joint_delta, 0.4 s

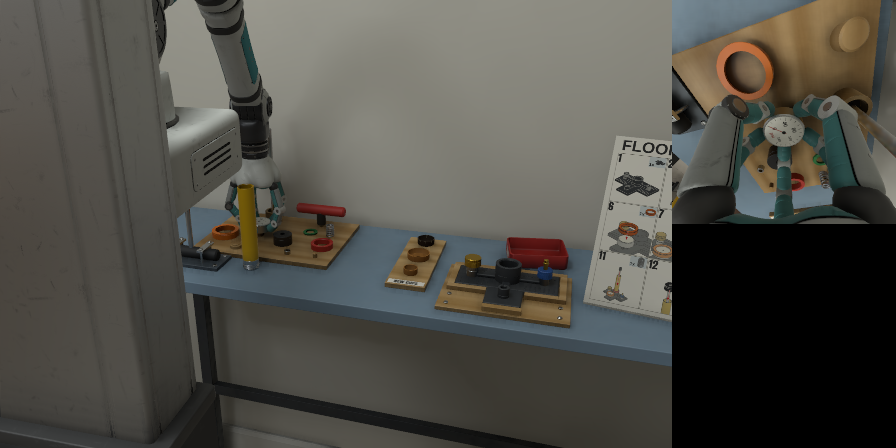R joints -8 71 73 0 36 82, 672 92 800, 0 0 -100, 28 -96 0, 47, tips 0 -31 147, 30 -10 147, 19 25 147, -18 25 146, -30 -9 147. Torso joints 810. Base. Camera -592 -443 1356, 89 26 -38, 27 -96 -2

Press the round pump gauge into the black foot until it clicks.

R503444541500514496482t500516493i480507491m487483491r512484491l520506491 B500500500
